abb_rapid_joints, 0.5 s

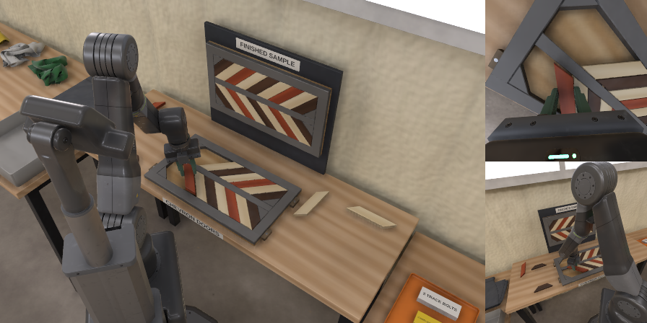R joints 20 33 113 -11 33 -7, 373 -207 45, -1 -10 -99, -7 -99 10, 30. Torso joints 478. Base. Camera -690 -170 1124, 70 -15 -70, -21 -98 -1
MoveAbsJ [20.1,32.5,113.5,-10.6,33.0,-7.1], vmax, fine, tool0;
g_MoveTo 30.4;
Set_torso [477.9];
Set_base [0.0,0.0,0.0];

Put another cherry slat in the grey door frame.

MoveAbsJ [20.6,34.0,114.2,-11.3,30.4,-6.3], vmax, fine, tool0;
g_MoveTo 20.5;
Set_base [-0.1,0.2,0.0];
